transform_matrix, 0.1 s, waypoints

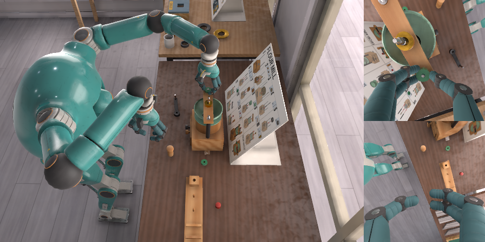R 386 -253 346, 0 0 -100, 96 -30 0, 19, tips 0 -19 129, 12 17 131, -12 17 130. L 594 70 240, 0 -1 -100, -87 49 0, 18, tips 0 17 144, 12 -17 146, -12 -18 146. Base. Camera 549 -874 1221, -5 62 -79, 100 3 -3
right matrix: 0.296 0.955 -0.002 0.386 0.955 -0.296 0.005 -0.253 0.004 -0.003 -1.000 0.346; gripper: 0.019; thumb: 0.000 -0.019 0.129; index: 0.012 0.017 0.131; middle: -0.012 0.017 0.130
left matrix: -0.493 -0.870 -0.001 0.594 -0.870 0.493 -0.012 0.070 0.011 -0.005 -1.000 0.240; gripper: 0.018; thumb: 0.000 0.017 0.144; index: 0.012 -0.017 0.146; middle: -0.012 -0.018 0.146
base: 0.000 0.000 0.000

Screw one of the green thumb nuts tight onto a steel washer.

right matrix: 0.293 0.956 0.001 0.386 0.956 -0.293 0.010 -0.252 0.010 -0.002 -1.000 0.345; gripper: 0.018
left matrix: -0.494 -0.870 -0.008 0.593 -0.869 0.494 -0.015 0.070 0.017 0.000 -1.000 0.241; gripper: 0.025; thumb: 0.000 0.021 0.145; index: 0.012 -0.021 0.147; middle: -0.012 -0.023 0.147
